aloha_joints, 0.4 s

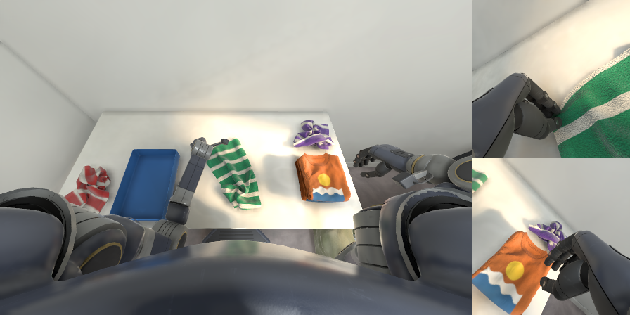R joints 102 27 -44 122 57 -109 -32, 302 -406 263, 0 0 -100, 99 17 0, 18, tips 15 30 124, 21 63 125, 4 63 125, -13 64 122, -28 66 109. L joints -19 8 5 81 -26 -60 45, 507 159 18, 1 0 -100, -92 -40 -1, 4, tips 15 -34 125, 21 -52 126, 3 -53 126, -13 -47 122, -27 -49 109. Torso joints 688. Base. Head 0 62. Camera 96 -2 730, 47 0 -88, 0 -100 0
[-0.332, 0.145, 0.088, 1.410, -0.453, -1.048, 0.779, 0.04, 0.015, -0.034, 0.125, 0.021, -0.052, 0.126, 0.003, -0.053, 0.126, -0.013, -0.047, 0.122, -0.027, -0.049, 0.109, 1.773, 0.474, -0.762, 2.122, 0.999, -1.911, -0.565, 0.19, 0.015, 0.030, 0.124, 0.021, 0.063, 0.125, 0.004, 0.063, 0.125, -0.013, 0.064, 0.122, -0.028, 0.066, 0.109, 0.688, 0.000, 0.000, 0.000, -0.001, 1.081]

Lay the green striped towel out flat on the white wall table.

[-0.331, 0.142, 0.089, 1.418, -0.448, -1.059, 0.772, 0.00, 0.020, -0.075, 0.104, 0.019, -0.031, 0.115, 0.004, -0.040, 0.120, -0.013, -0.047, 0.122, -0.027, -0.049, 0.109, 1.772, 0.475, -0.762, 2.123, 0.999, -1.911, -0.562, 0.19, 0.015, 0.030, 0.124, 0.021, 0.064, 0.125, 0.004, 0.064, 0.126, -0.013, 0.064, 0.122, -0.028, 0.066, 0.109, 0.688, 0.000, 0.000, 0.000, -0.001, 1.081]
